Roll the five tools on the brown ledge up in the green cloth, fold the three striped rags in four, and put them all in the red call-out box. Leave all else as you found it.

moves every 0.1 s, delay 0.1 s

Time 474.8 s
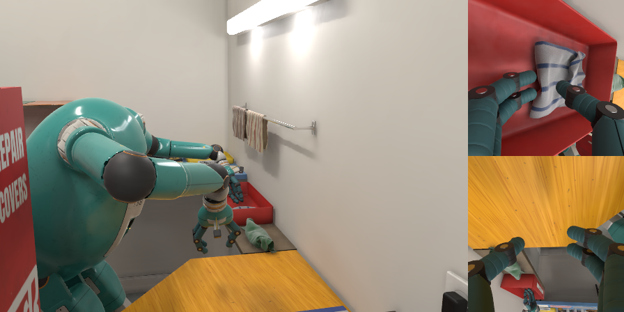C511 R489616539501589545401508486050t500466645i512533647m488533647e453548449 L507629709545575451518438423023t500521646i512480647m488481646e410576714

L497489500504500501500
L497489499503500501500
L497489498503500500500
L497488498504500500500
L496488498504500501500
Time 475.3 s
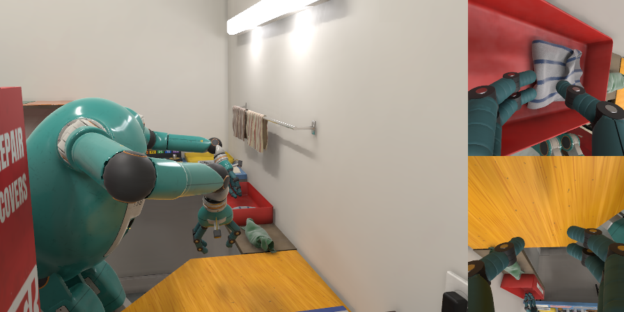C511 R489616539501589545401508486050t500466645i512533647m488533647e453548449 L505623709544578456519444419023t500521646i512480647m488481646e407570716

L496488496503500501500
L496487495503500501500
L496486495503500501500
L496486494503500500500
L497486493503500500500
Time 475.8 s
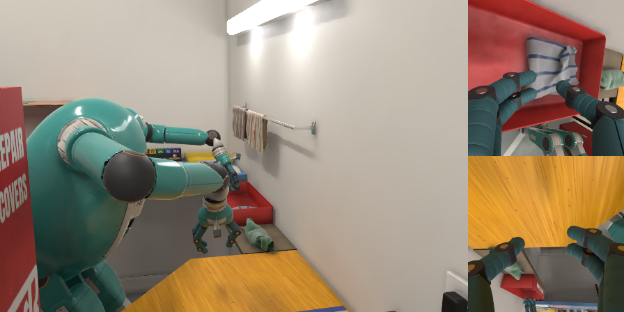C511 R489616539501589545401508486050t500466645i512533647m488533647e453548449 L503616706543582462520450416023t500521646i512480647m488481646e404563718

L497487493503500501500
L498490494
L498494495501500500500
L499496497501500500500
L499499499
